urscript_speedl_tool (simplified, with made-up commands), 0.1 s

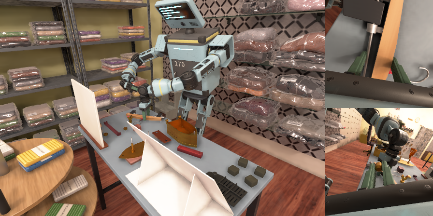R -207 455 1398, 64 0 -77, -66 -51 -55, 16. L -132 596 1197, 0 100 0, -32 0 -95, 56. Base. Camera 609, -1 40 91, 100 3 0

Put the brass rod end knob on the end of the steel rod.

right: speedl(in_tool([0.000, 0.000, 0.123, 0.00, 0.00, 0.00]), a=5)
right: rq_move(255)
left: speedl(in_tool([0.018, 0.002, -0.134, 0.01, -0.03, 0.13]), a=5)
left: rq_move(217)
set_base([0.000, 0.000, 0.00])
